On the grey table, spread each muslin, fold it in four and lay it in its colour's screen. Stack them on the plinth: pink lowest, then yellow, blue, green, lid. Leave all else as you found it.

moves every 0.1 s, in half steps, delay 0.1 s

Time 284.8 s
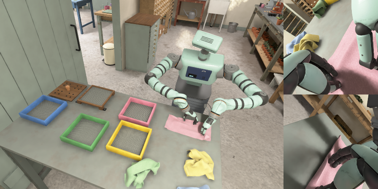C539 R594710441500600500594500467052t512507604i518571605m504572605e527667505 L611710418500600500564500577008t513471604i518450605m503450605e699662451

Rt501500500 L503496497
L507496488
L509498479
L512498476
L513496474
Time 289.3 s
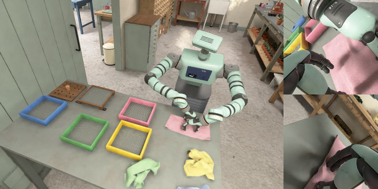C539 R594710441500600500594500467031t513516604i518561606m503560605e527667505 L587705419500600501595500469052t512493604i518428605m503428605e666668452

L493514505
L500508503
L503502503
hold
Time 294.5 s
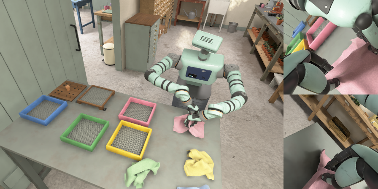C539 R594693442499600500594501467000t513533603i517546605m504546605e527656505 L587693420500600499595500467001t513466603i518453605m503453604e666660452

R502446507t501510496 L504446508t501491497i499507497
R505446509 L504446511
R506446512 L504446514
R507446516 L507444516
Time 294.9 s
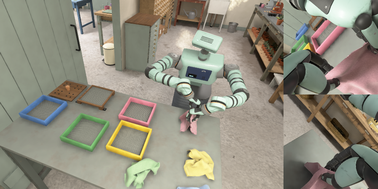C539 R595683444500600500594500467000t513533603i517546605m504545605e527651505 L587683421500600500594500467001t513466603i517453605m503453604e667656452

R506446521 L509446520i500508497
R508446522 L507444523
R508446522 L508446522
R508454519 L508456519
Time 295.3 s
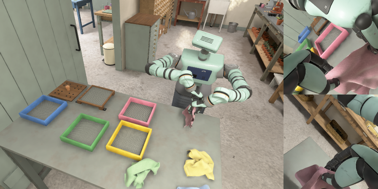C539 R596672447499600500594501467000t513533603i517546605m504545605e527645506 L588672425500600499595500467001t513466603i517453605m503453604e668650452

R504468514 L506468515
R504482508 L504482508503500500500
L502492504
R500498503
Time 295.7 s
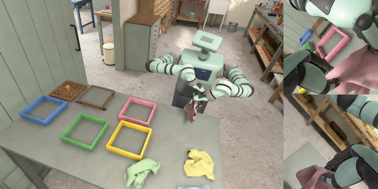C539 R597664450499600500594501467000t513533603i517546605m504545605e527641507 L589665428500600500595500467001t513466603i517453605m503453604e669646452

hold
hold
hold
hold
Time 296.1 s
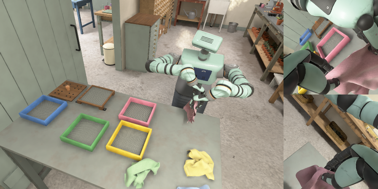C539 R597664450500600500594501467000t513533603i517546605m504545605e527641507 L589664428500600501595500467001t513466603i517453605m503453604e669646452

hold
L502498504
L502498504
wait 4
B501495500
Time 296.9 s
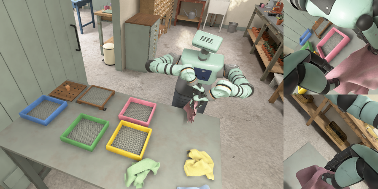C539 R597665450500600500594501467000t513533603i517546605m504545605e527641507 L589665428500600501595500467001t513466603i517453605m503453604e669646452

B502486500
B503477500
L491498505498500499500 B504468500
B505459500
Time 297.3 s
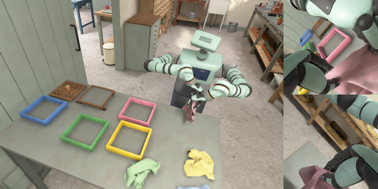C539 R591665451499600500594501467000t513533603i517546605m504545605e518641509 L583665429500600501595500467001t513466603i517453605m503453604e659646454

B505451501
B506445501
B507440500
B508437500
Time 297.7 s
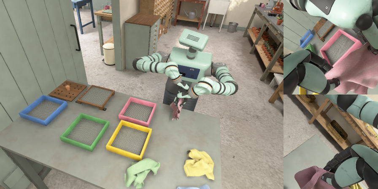C539 R569664457499600500594501467000t513533603i517546605m504545605e495641514 L561665434500600500595500467001t513466603i517453605m503453604e637646459

B508434500
B508433500
B508433501
B508435501
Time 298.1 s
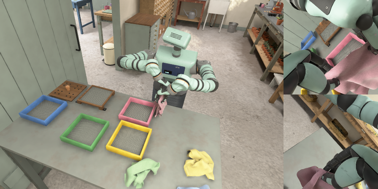C539 R540665463500600500594500467000t513533603i517546605m504545605e466641520 L532665440500600500595500468001t513466603i517453605m503453604e608646465

B507439500
B507444500
B506450500
B505457500
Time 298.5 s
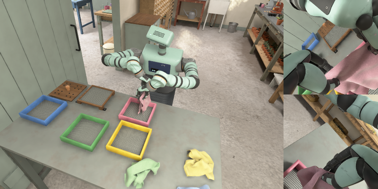C539 R514664469500600500594500467000t513533603i517546605m504545605e441641525 L506665446500600500595500468001t513466603i517453605m503453604e584646471

B504465500
B503474500
B502483500
hold
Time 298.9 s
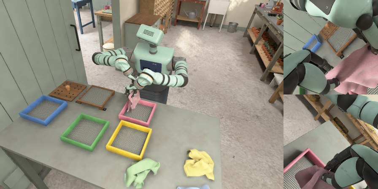C539 R500665472500600500594500467000t513533603i517546605m504545605e430640528 L492665449500600500595500468001t513466603i517453605m503453604e572646474

hold
hold
hold
hold
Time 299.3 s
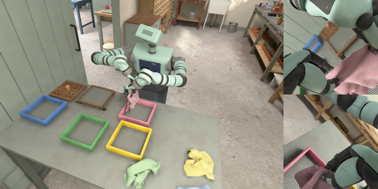C539 R500665471499600500594501467000t513533603i517546605m504545605e429640528 L492665449500600500595500468001t513466603i517453605m503453604e572646474

hold
hold
hold
hold
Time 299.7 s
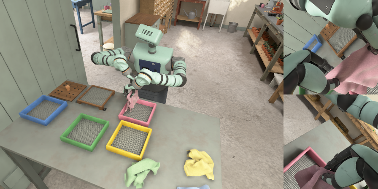C539 R499665472500600500594500467000t513533603i517546605m504545605e429641528 L492665449500600500595500468001t513466603i517453605m503453604e571646474

hold
hold
hold
hold
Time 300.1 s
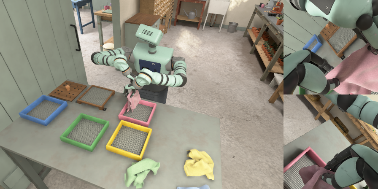C539 R499665472500600500594501467000t513533603i517546605m504545605e429641528 L492665449500600500595500468001t513466603i517453605m503453604e572646474

hold
hold
hold
hold
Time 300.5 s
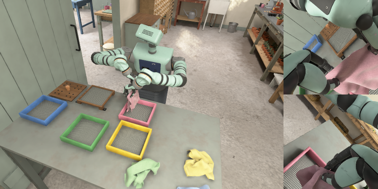C539 R500665472500600500594501467000t513533603i517546605m504545605e429641528 L492665449500600500595500468001t513466603i517453605m503453604e572646474

hold
hold
hold
hold
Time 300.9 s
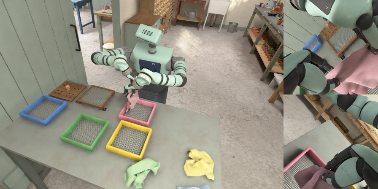C539 R500665472500600500594501467000t513533603i517546605m504545605e429641528 L492665449500600500595500468001t513466603i517453605m503453604e572646474

hold
hold
hold
hold
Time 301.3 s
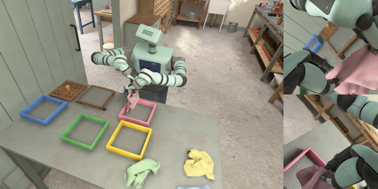C539 R500665472500600500594501467000t513533603i517546605m504545605e429641528 L492665449500600500595500468001t513466603i517453605m503453604e572646474

hold
hold
hold
hold
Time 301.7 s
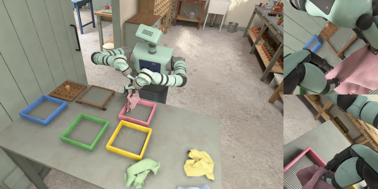C539 R500665472500600500594501467000t513533603i517546605m504545605e429641528 L492665449500600500595500468001t513466603i517453605m503453604e572646474

hold
hold
R495504506 L495504506
R487514510 L487512510
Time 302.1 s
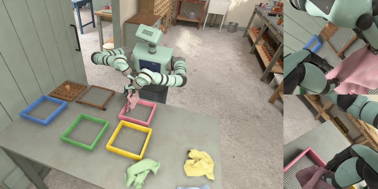C539 R499665472499600500594501467000t513533603i517546605m504545605e429641528 L492665449500600500595500468001t513466603i517453605m503453604e571647474

R479522514 L480522512
R475526515 L475526515500502500500
R477528512 L477528515
R482528509 L484528510
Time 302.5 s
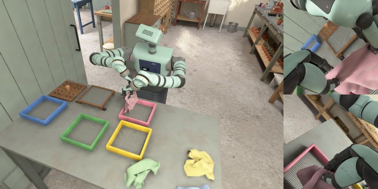C539 R495670474500600500594500467000t513533603i517546605m504545605e425644531 L487670451500600500594500467001t513466603i517453605m503453604e569649474

R491530508500500500500 L491530508
R496528505 L496528505
R502528501 L503528503499500502500
R508528499500500503500 L510528500500500503500
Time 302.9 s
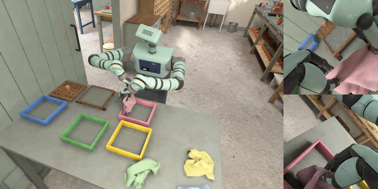C539 R492677475500600500594500467000t513533603i517546605m504545605e422649533 L485678453500600500594500467001t513466603i517453605m503453604e569654473

R519524495502500507500 L519524495502500507500
R529524493504500508500 L529522493502500510500
R535524492504500511500 L535524492504500511500
R535522492504500511500 L533524491504500511500
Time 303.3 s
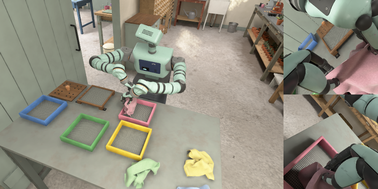C539 R496683474496600502594504467000t513533603i517546605m504545605e425650530 L488683451496600501594504467001t513466603i517453605m503453604e574659472

R532522492502502510500 L533524491504500511500
R529522493502500510500 L530522491504500508500
R523516493501500508500 L523516493502500507500
R517510498501500506500 L517512498503500505500
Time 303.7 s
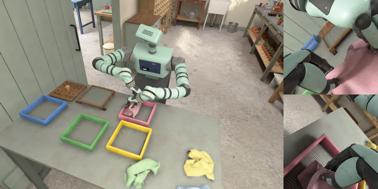C539 R503689471487599505594514467000t513533603i517546605m504545605e433650523 L495689449487599504594513467001t513466603i517453605m503453604e583667472

R509504502 L509504502
hold
hold
R499496502
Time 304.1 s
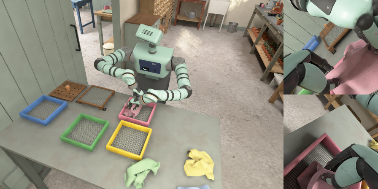C539 R505691471485599505593516467000t513533603i517546605m504545605e434650522 L497691448486599506593516468001t513466603i517453605m503453604e585669472

hold
hold
hold
L499496502
hold
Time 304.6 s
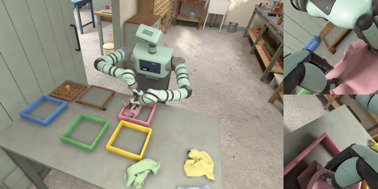C539 R505691471485599505593515467000t513533603i517546605m504545605e434650522 L497691448486599506593515468001t513466603i517453605m503453604e584668472

hold
hold
R510502500500500503500 L510502500499500502500
R520506498501500506500 L518506497499500504500
R528510494502500507500 L528512494501500508500
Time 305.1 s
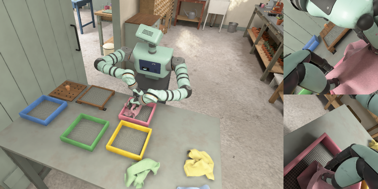C539 R506691470484599506593517468000t513533603i517546605m504545605e437650521 L498691448485599505593516467001t513466603i517453605m503453604e586670472

R535514492502500507500 L535514492502500510500
R536516493502500510500 L536516491504500508500
R536516493502500510500 L536516491504500508500
R535514492501500508500 L535516492502500510500
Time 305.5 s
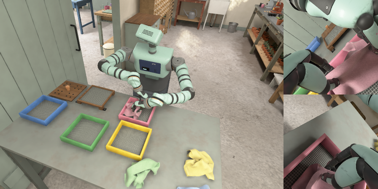C539 R513695468478597508592524468000t513533603i517546605m504545605e446650516 L505695445478597507592523468001t513466603i517453605m503453604e594675473

R532516495501500508500 L533516491502500510500
R527518496501500506500 L526518493502500507500
R521518496502502504500 L519518495502500504500
R517518498502500504500 L517518495502500504500
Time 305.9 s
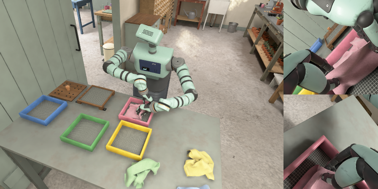C539 R519699467473596509590529468000t512533603i517546605m504545605e452651514 L511699444472596509590529468001t513466603i517453605m503453604e598679475

R515518497501500506500 L515518497502500504500
R513514497 L511514499500500503500e503506503
R510508500 L508508499500500503500
R503504503500500500500 L504502501
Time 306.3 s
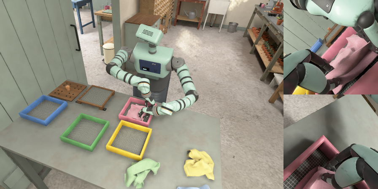C539 R522703465469595511589532468000t512533603i517546605m504545605e458652512 L514703442470595510589532469001t513466603i517453605m503453604e600681476

Ri500492497
hold
hold
hold
R497498503
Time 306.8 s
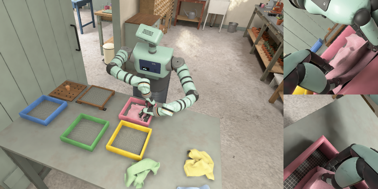C539 R523703465470595510589531468000t513533603i518545605m504544605e458653512 L515704442469595510589533469001t513466603i517453605m503453604e601682476

R496494505t501506498i499497498m500501499 L500494500t500496499i500504499m501500500
R493490505t500497500i500504500m500507500 Lt500505501i500496500m500495501
R493486505t500491501i500510500m500510500 L500494503t500511502i500491501m500491501
Rt500489502i500510501m499510501 L499494504t500512501i500490500m500491500
R496494505m500506501 Lm500494500
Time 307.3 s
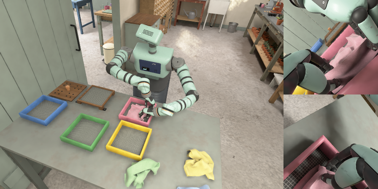C539 R522702465470595511589532468010t512529604i518551605m504552605e457651512 L515704442469594510589533469012t513472604i518448605m503447605e601681476

Rm500502500 Lt500504500i500497500m500498500
Rt500499500
hold
Lt499502501
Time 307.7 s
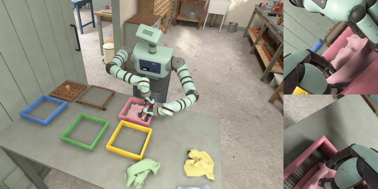C539 R522702466469595511589532468020t512523605i517556605m504555605e457651512 L515703442469595510589533469022t513477604i518443605m503443605e601681476

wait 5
R497498503
hold
hold
Lt499502499
R500494503 L500496503
R502486501498500499500 L503486503500500497500
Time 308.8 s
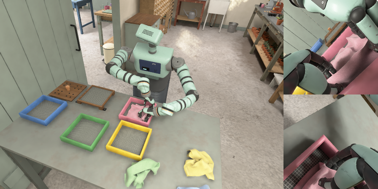C539 R521702466469595511589532468020t512523605i517556605m504555605e457652512 L515703442469595510589533469022t513478605i518443605m503443605e601681476

R503476503498500496500 L503474503
R506464502498500496500 L504462501498502496500t500500501
R504456501498500493500 L506454502498500493500
R500454503496502492500 L509452502498496490500t501498500
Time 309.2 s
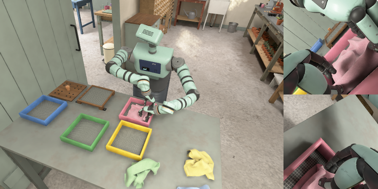C539 R523696465472595510590530468020t512523605i517556605m504555605e456649513 L516698442472596509590530468024t512480604i518443605m503443605e601676475

R492456507495508491500e481478508 L512456502499492489500
R474462513493520489500 L517462501499482489500
R459466518492530488500 L521466499500472487500
R454468522492532488500 L521466499500466484500
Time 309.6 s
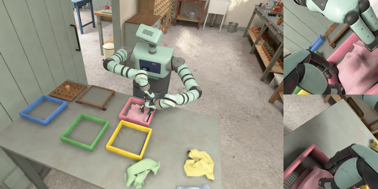C539 R519688467480598508588521457020t512523605i517556605m504555605e447643517 L520689441479598506595521478022t513478604i518443605m503443605e606669475

R452468521492532488500 L521466499500466484500
R452468521492534488500 L524468499499468486500
R454468522493534489500 L524468499499468486500
R454468522493532489500 L524468499500466487500
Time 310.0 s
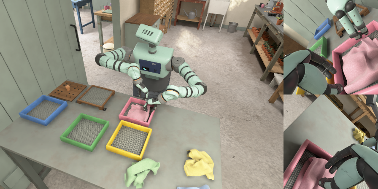C539 R511682470490599505577511437020t512523605i517556605m504555605e436640523 L524684440489599502599511500022t513478604i518443605m503443605e611663476

R455470520492532488500 L523470498500468487500
R463476517495526491500 L518474500500476487500
R476482514497516495500 L512480502499482492500
R489490507500508497500
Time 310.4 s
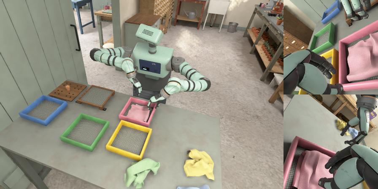C539 R502676474499600500561501421020t512523605i517556605m504555605e426636532 L530678439498600500597502522022t513478604i518443605m503443605e614655477

R497496503 L502494501
R500498500500500500500 L502496501
L500496503500500500500
R499498502t500503500i500497500m500498500 L497498503500498500500t500499500i500503500m500503500
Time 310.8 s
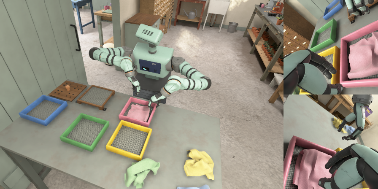C539 R500676475500600500558500419020t512523605i517556605m504555605e425635534 L530677439499600500596501526022t513478604i518443605m503443605e615654477

R498508493500506500500i500498500m499500500 L491510505501494498500t500498500i500502500m500501500
R497522485500510500500t501507499i500496499m500498500 L481522505501490498500t500494499i500505499m500502499
R496538473500516500500t500503500i500496500m500496500 L471536504500486500500t500500501i500501500m500501500
R495546465499520502500t500504499i500497499m500499500 L464546507500482500500t500497499i500504499m500502499
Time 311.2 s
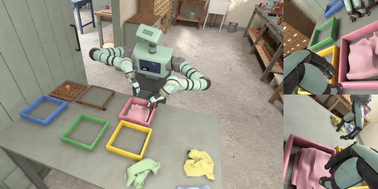C539 R500678473500600500555500417015t513526604i517554605m503555605e425636533 L528680439500600500595500531018t513476604i518445605m503445605e614654477

R496548463497520500500t499500500i500499500m500499500 L462550508498478499500t500501501i500500501m500501501
R495548465498520499500t500502500i500499500m500499500 L461548510498478499500
R495548468500520500500t501506498i500496499m500497499 L465546508499482502500
R497546475499516502500t500501500i500501500m500499500 L471544507499486502500i500499500
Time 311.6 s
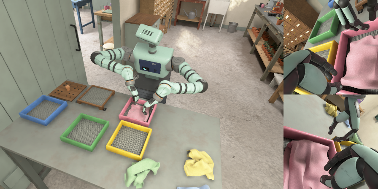C539 R499689464500600500542500409010t512529604i517551605m503552605e428641529 L520691441501600500589499545016t513475604i518447606m503446605e609658475

R500544484497508500500t500498500i500500501m500499500 L482542506500492500500
R502540494i500502501 L493538505
R500532500t500497501 L499532504
R500528503 L500526503
